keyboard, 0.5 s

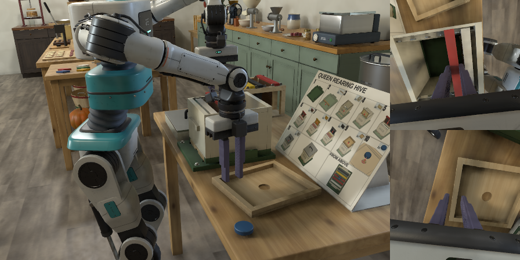R 80 455 868, 0 100 0, 90 0 44, 30. L 59 330 1173, 0 100 0, -96 0 -27, 21. Base. Camera 529, -1 35 94, 100 4 0

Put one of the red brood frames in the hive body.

L> f16 x21
